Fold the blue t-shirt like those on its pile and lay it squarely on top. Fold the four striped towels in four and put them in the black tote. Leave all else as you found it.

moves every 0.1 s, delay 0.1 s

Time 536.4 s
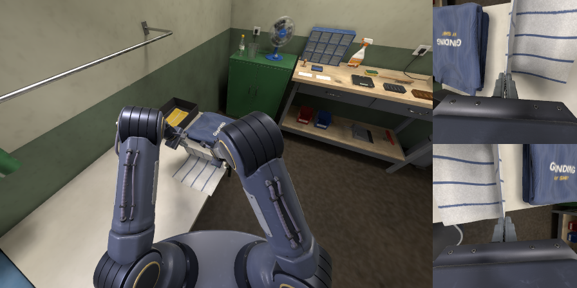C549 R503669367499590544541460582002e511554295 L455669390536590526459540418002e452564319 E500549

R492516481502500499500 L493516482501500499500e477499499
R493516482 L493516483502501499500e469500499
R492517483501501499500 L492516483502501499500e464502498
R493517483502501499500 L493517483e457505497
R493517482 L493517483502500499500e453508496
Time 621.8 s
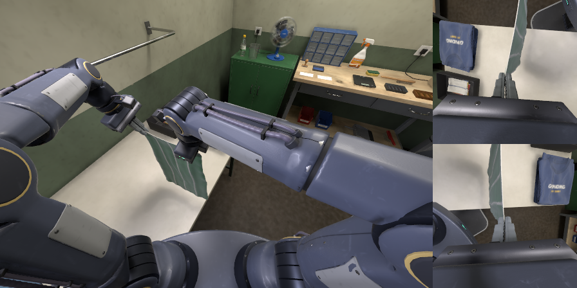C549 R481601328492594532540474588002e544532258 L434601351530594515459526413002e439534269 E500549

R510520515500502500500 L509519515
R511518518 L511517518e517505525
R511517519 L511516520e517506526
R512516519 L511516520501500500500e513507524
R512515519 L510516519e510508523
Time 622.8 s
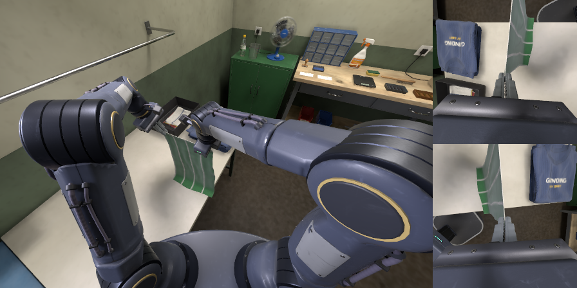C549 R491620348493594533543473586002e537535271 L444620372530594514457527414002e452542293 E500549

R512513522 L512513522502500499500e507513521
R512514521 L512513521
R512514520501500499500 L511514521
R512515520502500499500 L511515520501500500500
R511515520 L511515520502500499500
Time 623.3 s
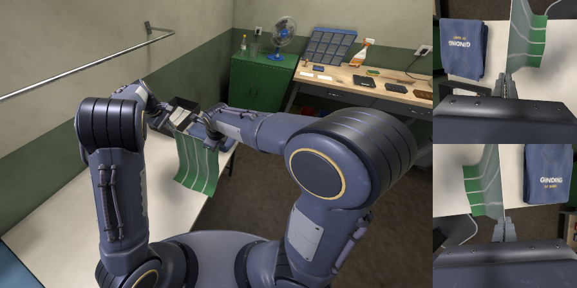C549 R498628361494594535542471586002e534538280 L451628384531594516458529414002e455549304 E500549

R511515519501500500500 L510515519
R511516520502500499500 L510516520502500500500
R511516520 L511516520502500500500
R511517519 L511516520502500499500e506519518
R510517519502500500500 L510516519502500499500e506520518
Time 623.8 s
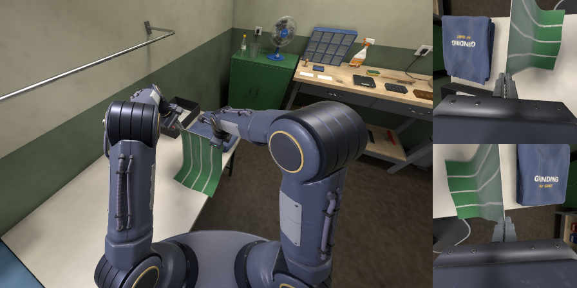C549 R503637372495593537542469585002e532542290 L456638395532593518458531415002e458558314 E500549

R511517519 L510517519
R510516519502500499500 L511517519502500500500
R510517518 L510517518502500499500
R510518517502500499500 L510517518502500499500
R510517518 L510517518
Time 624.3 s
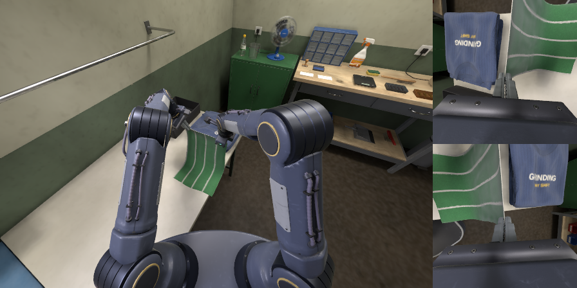C549 R509647383496592539541466584002e531548300 L462647406534592520458534416002e459568322 E500549

R510517518 L510518518502500500500
R510518518502501500500 L509518518502500499500
R509517516 L509516516
R508514513501500499500 L507514513502500500500
R506511510501500499500 L506511510502500500500
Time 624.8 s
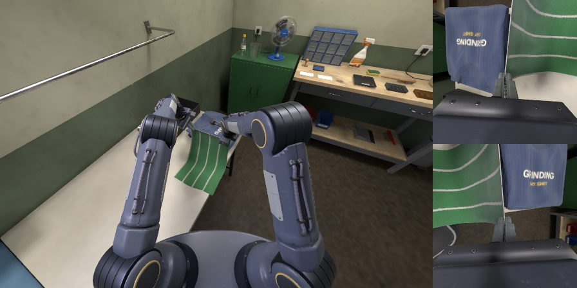C549 R514657393497591541542464583002e531556309 L467657416535591522458536417002e459580329 E500549

R504507507 L504507507
R502503503 L502503503
L501501500
hold
R501499499
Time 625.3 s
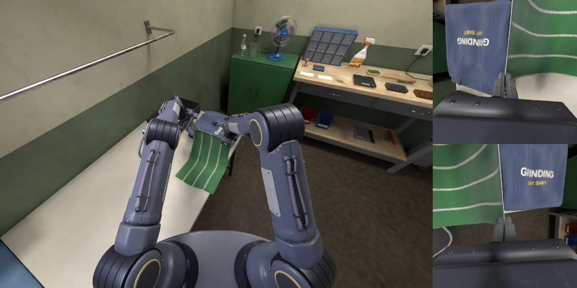C549 R515660396498591542541463583002e531558311 L468660419535591523459537417002e459584330 E500549

hold
hold
hold
L501498499
hold
hold
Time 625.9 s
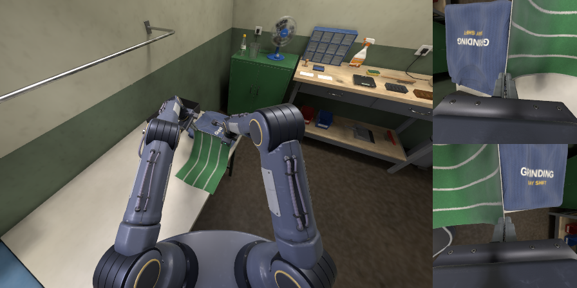C549 R515660396498591542541463583002e531558311 L468660419535591523459537417002e459584330 E500549

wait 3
R498499493 L497499493
R496499486 L495499487
R493499480501500500500 L492499481e502484492
R492500477 L490499477e502482491
R491500476 L490500475e499481490
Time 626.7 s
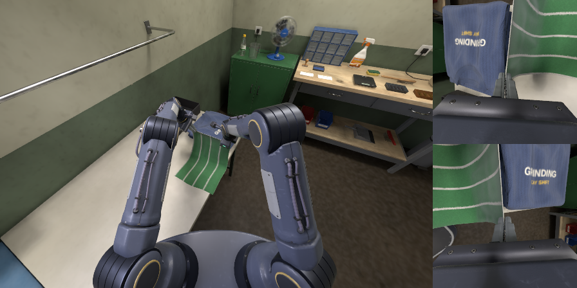C549 R513660390498590542541462583002e528554307 L466660413535591524459537417002e459576327 E500549

R491501475 L490501475500500500500e497482490
R491501475 L490502475500500499500e496484490
R491503476501500499500 L491503476
R492508477 L491508477501500500500
R493513478501501499500 L492512479502501500500
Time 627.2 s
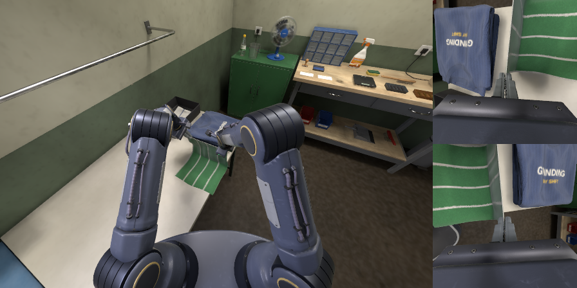C549 R508662377498590543541461583002e522551299 L461662400536590524459538417002e457567321 E500549

R494516480 L493515482
R493517481501500499500 L494516483501500499500
R494516482 L493517483
R494516481502501499500 L493517482501500500500
R493516481 L493515483502501500500
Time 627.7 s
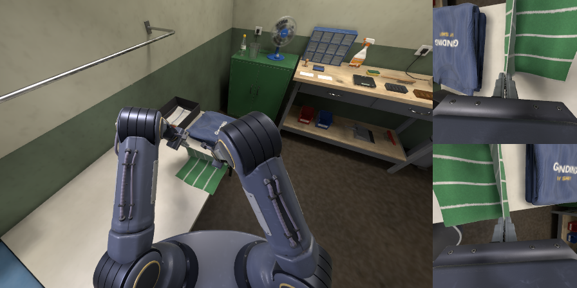C549 R504671367500589545541459581002e510555296 L457671391537589526459541418002e452565320 E500549

R493517481502501499500 L493516482502501499500e479499500
R493517482 L493517482502500499500e472501500
R493517482502500499500 L492518483502500499500e462503498
R493518481 L493518483e453506497
R493517482502501499500 L493516483502501499500e453509496
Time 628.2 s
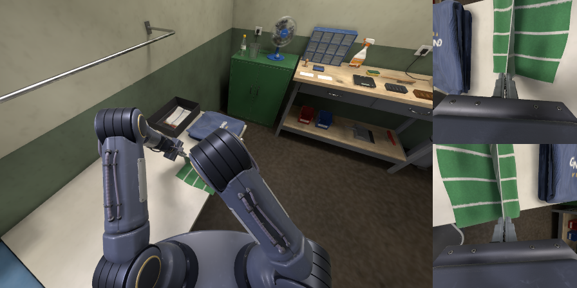C549 R500681358502588548541456580002e497561290 L453681382539588528459544420002e434566319 E500549

R494517482 L493516483e455512495
R493517482501500499500 L492516483502501499500e458514494
R493517482501500499500 L492516484e462515493
R493516482502501499500 L493516483502500500500e465517493
R494514484 L494513485502500500500e471515493
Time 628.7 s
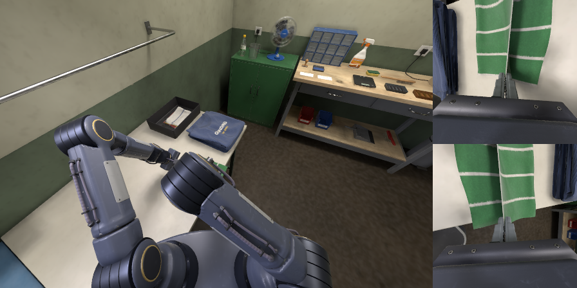C549 R495690349503586550541453578002e485571282 L449690373540586530459547422002e412573316 E500549

R495512485 L494511487e476514494
R497509489501500500500 L496509491501500499500e483512496
R498506492 L498506493e488509497
L499503496e495504499
R501500498 Le499501500
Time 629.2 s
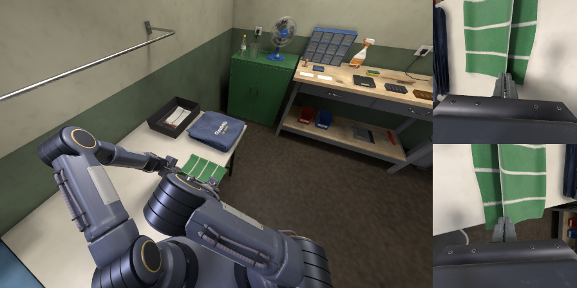C549 R493696343504585552541451577002e480576277 L447696368541585532459549423002e404578314 E500549

R501500499
hold
hold
R501499499500500500524 L500499499500500500524
hold
hold
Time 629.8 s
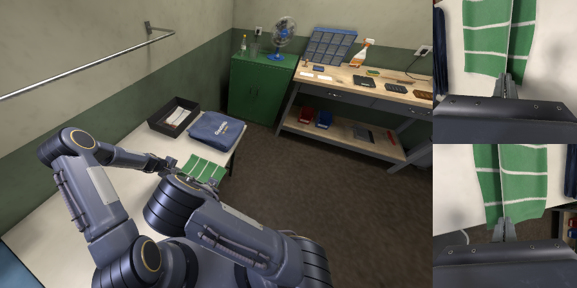C549 R493696343504585552541451577002e480576278 L446696368542585532459549423002e404578314 E500549

hold
hold
hold
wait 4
L502499499
hold
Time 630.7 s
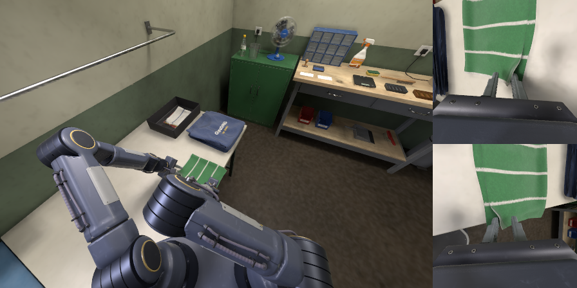C549 R493696343504585552541451577026e480576278 L446696368541585532459549423026e404578314 E500549

hold
hold
hold
R499498495499500501504 L498497494499500502504
R496495490497499501512 L496494489497499503512
R496489488495499502500 L495489486495499503500e511482496
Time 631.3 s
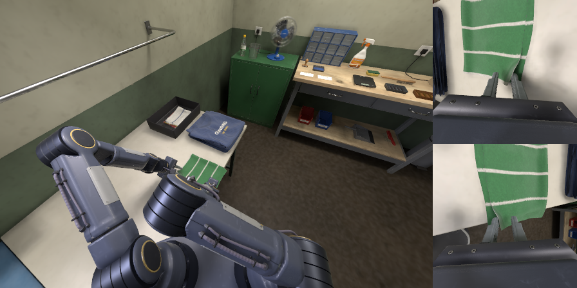C549 R492695341503587550541453578026e481574277 L446695366539587530458546422026e406575313 E500549

R496484490493499504516 L495484486493499504516e515478495
R498480493493499504500 L496479490493499504500
R499477496494498503508 L498477494494499503503
R500476497494499503500 L499476496495499503500
R501476498495500502500 L500476497495499503500
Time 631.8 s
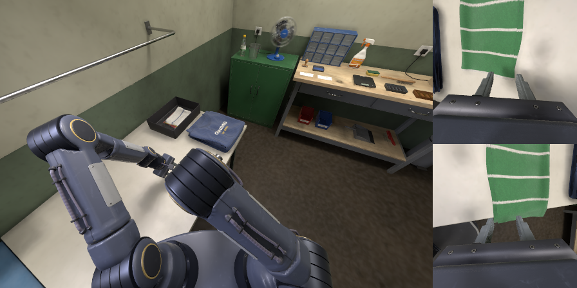C549 R490684338497592539542466584045e496559283 L443685361534592521458535416045e415563310 E500549

R504476500496500502500 L503475500496500502500
R506477503497499502504 L506476502497500502504
R508478505498500501500 L509478505497500502500
R510480507498500501500 L511480507
R511483507498500501500 L511483507498500501500
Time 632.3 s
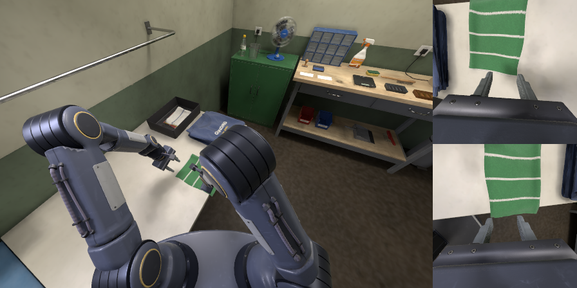C549 R493672340494594534543472586049e510549285 L446672363530594516457528414049e425555306 E500549

R510486506498500501500 L510486506
R508490505 L508490505499500500500
R506493503 L505493504499500500500
R503496501 L503496501
L502498499
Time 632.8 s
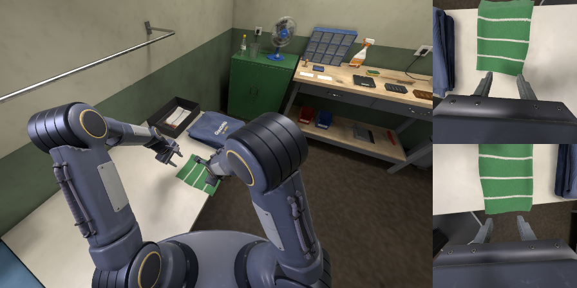C549 R497668343493594532543474587049e517545286 L449668366530595513457526414049e428554306 E500549

hold
hold
B500498501
B499493507
B498486515
B497479524
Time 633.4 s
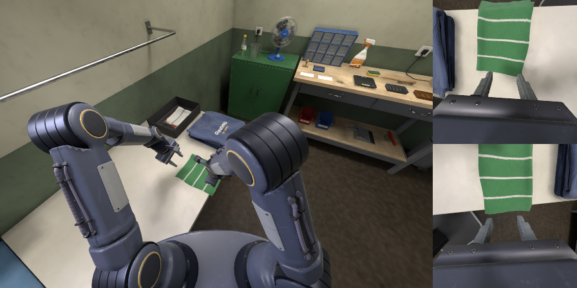C549 R497668343493594532543473586049e518545285 L450668366530594513457526414049e429553305 E500549

B497471532
B496464539
B496458545
B496452551
B495445559
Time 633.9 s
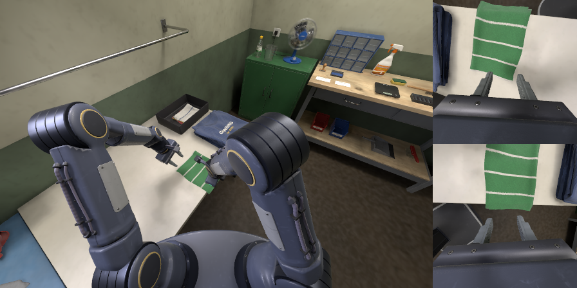C549 R497668343493594532543473586049e520545286 L450668366530594513457526414049e431553304 E500549

B495443562
B495438567
B495435570
B495430576
B495430576
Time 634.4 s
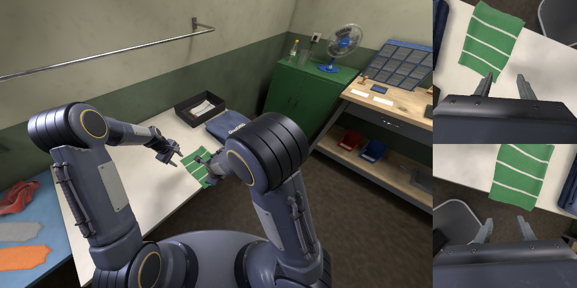C549 R497668343493594532543473586049e520545286 L450668366530594513457526414049e431554304 E500549

B495429577
B495429577
B495430575
B495430575
B495432573
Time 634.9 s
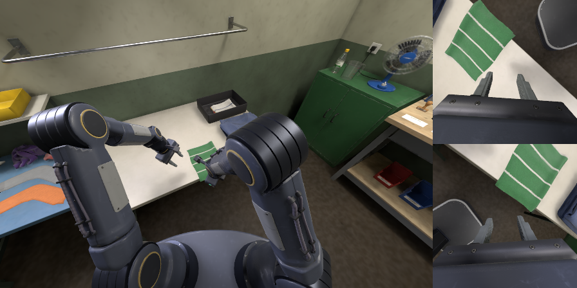C549 R497668343493594532543473586049e520546286 L450668366530594513457526414049e430554304 E500549

B495436570
B495441564
B495444561
B496449555
B496455549
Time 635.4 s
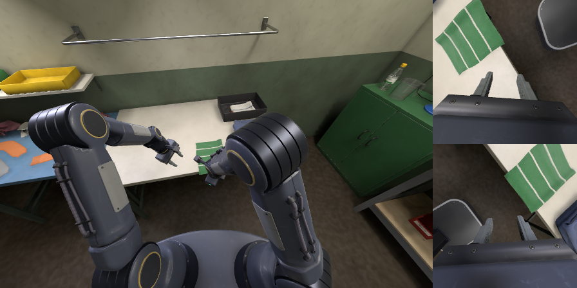C549 R496668343493594532543474586049e519546286 L450668366530594513457526414049e429554305 E500549

B496462541
B497469533
B497475527
B498483519
B499490512
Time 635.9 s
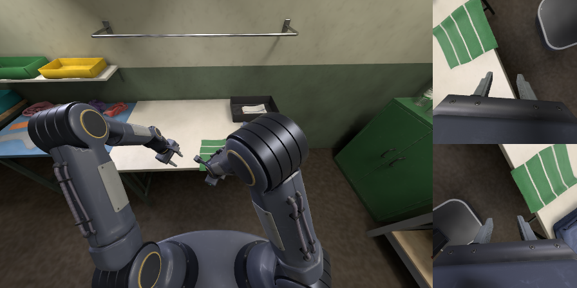C549 R496668343493594532543474586049e517546286 L449668366530595513457526414049e428554305 E500549

hold
hold
hold
hold
hold
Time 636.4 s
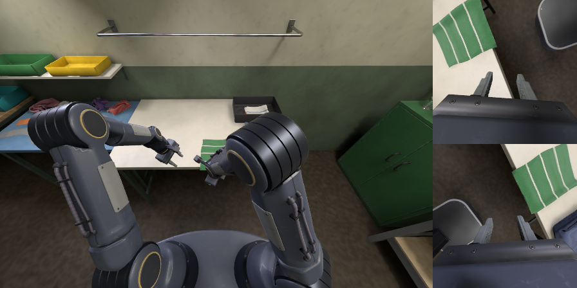C549 R497668343493594532543473586049e517546286 L450668366530594513457526414049e428554306 E500549

R508502503502496501500 L507501497502497499500
R516504507504493502503 L513504494504494498503
R525507511506489504500 L520507492507492497500
R529509513507486505500 L523508492508490496500
R530510513508485505500 L523510491508489495500
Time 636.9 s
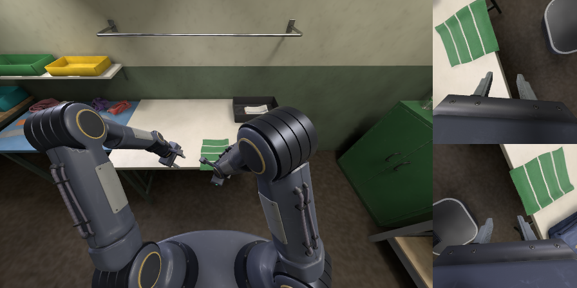C549 R504670347485592537532469589049e529546296 L456670364532592523466534412049e427553305 E500549

R526509512508486504500 L522510492508489495505
R523510511508485504500 L520511492509489496500
R519511510508485505500 L519511494509489496500
R515511509508486505500 L517511495508489496500
R511512509509486505503 L515512497509489496500
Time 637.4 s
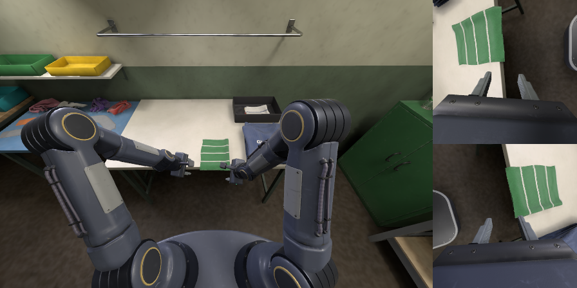C549 R517676353466584543510458590052e552553310 L467676360532584544488549414054e417561309 E500549

R506512508510489503500 L513512500510491496500e476538518
R502513507512494501500 L512512502512493497500e480542520
R500513508514498500500 L511512502514496499500e487544522
R500513508516502498500 L511512502515498501500e494544522
R501514508517504497500 L511513503515499501500
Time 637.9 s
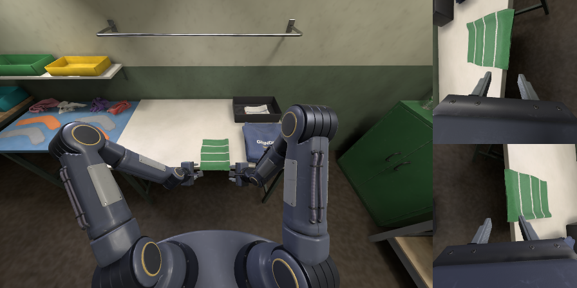C549 R519683358457572555500439579055e547565321 L474683361528571564501567426054e408583320 E500549

R501514508517505497500 L511514502515499501500
R501514508517505498500 L510514502516498501500
R500514508517504498500 L510514503516498501500
R499515507517504497500 L508514503515498502500
R498515505517504497500 L508515502515499502500e511547510
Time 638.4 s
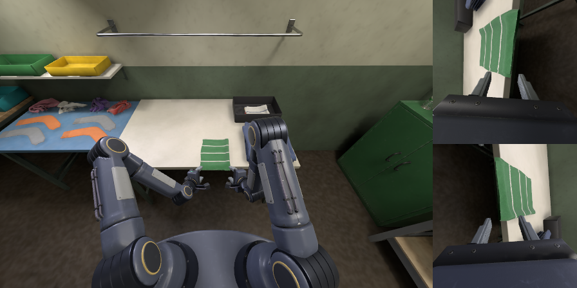C549 R519691363466552578501417556055e532586331 L479691363525550583502585447054e413608329 E500549

R497516504517504498500 L507516502516499501500
R496515504517504498500 L506516503515498501500
R495513503515504498500 L504514503513498501500
R496512501513503498500 L503512502511499501500
R496509500510502499500 L502509501509499501500
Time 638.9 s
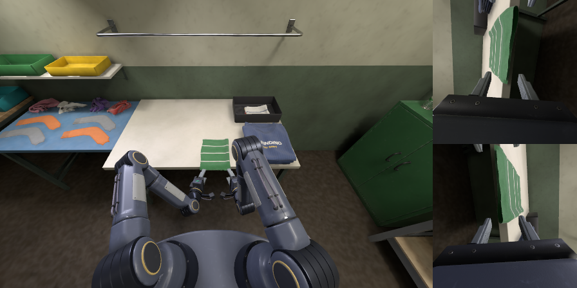C549 R516700366474528592500404529055e524611334 L482700365522527594501596472054e420630332 E500549

R497506500507501499500 L502506501506500501500
L501503500503500500500
hold
hold
R500500499
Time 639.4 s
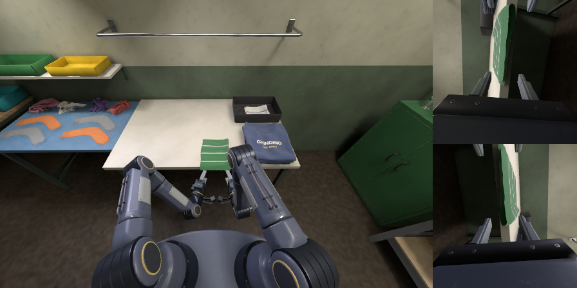C549 R515702366475521595499402521055e523616334 L483702365521520596500598479054e422634332 E500549

hold
hold
L500499499
hold
L499499500
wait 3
R500500503502501501500 L501500502502500500500
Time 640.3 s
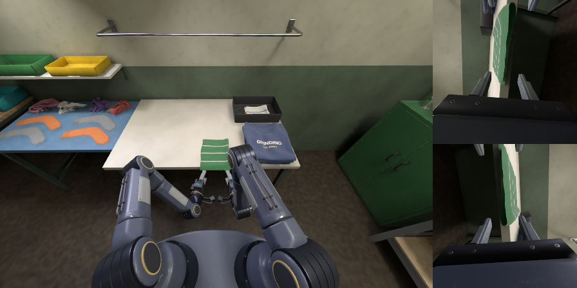C549 R515702366475521595499402521055e523616334 L482702365521520596500598479054e421633332 E500549

R499501507504501501500 L501501506504500500500
R499501511507500500500 L501501511506500501500
R500500514508500500497 L500500514507500501500
R501500515506501500500 L500500514506500500500e501506499
R500499514 L500499514504500500500
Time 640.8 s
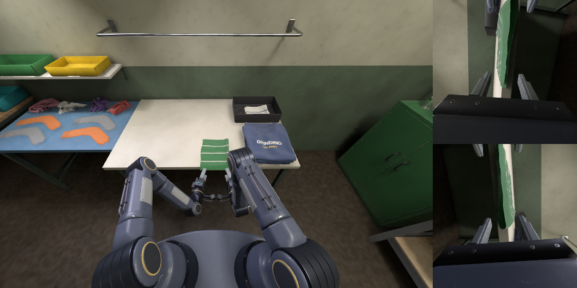C549 R515703372476510597500401510053e523621334 L482703372521511597500599489054e423636331 E500549

R500499513501500500500 L500499513
R500498511 L501499511501500500500
R500499508501500500500 L500499508
R500499505 L500499505
R500500502 L500499503
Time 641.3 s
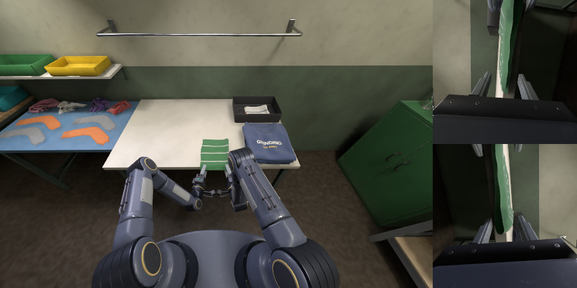C549 R515703378476508597500400509052e524621334 L482703377521509597500600491054e424636332 E500549

hold
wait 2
R501499499500500500492 L500499498500500500490
R501498499499500500478 L500499498500500500476
R501497498499499500500 L500498498499500500500
R501497498499499500469 L500498498499500499467
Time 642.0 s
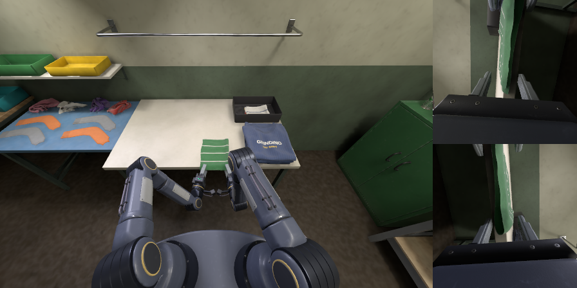C549 R515703378476509597500400510049e524620334 L482703377521509597500600491054e424635332 E500549

R501497498499500500500 L500498499499500499500
R500498499499500500488 L500498499499500500477
R500498499499500500500 L500497499
R501498499499500500500 L501497499499500500500
hold
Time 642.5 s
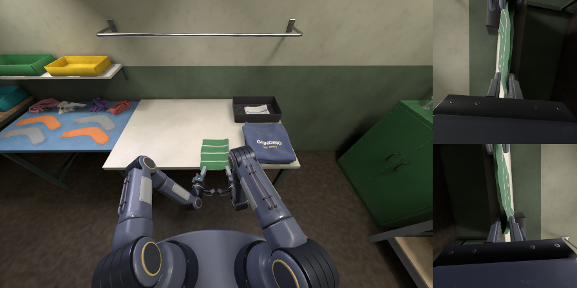C549 R515702378476511596500401512016e524618334 L482702377521511597500599489015e423634332 E500549

hold
L500500499
R500499499
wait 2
R500499499500500500496 L500499499500500500496
hold
R501500499500500500496 L500499499500500500496
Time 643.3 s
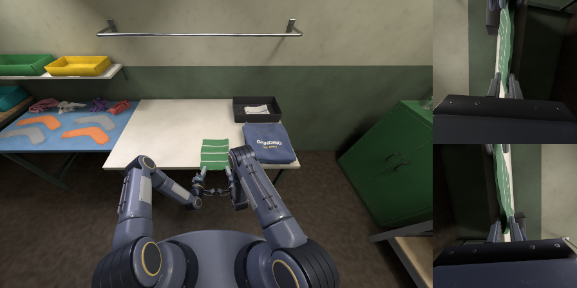C549 R515701378476512596500401512016e524618334 L482702377521512597501599488015e423633332 E500549

R501500499500500500497
L501499499500500500497
R500499500500500500497
R500499500500500500497 L501499499500500500497
R500499499500500500497
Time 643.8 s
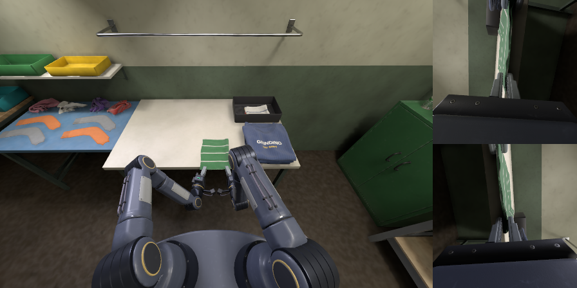C549 R515702378476512596500401512012e524618334 L482702377521512597501599488003e423633332 E500549

L500500499500500500497
R500499499500500500497
hold
L500499499501500500505
hold
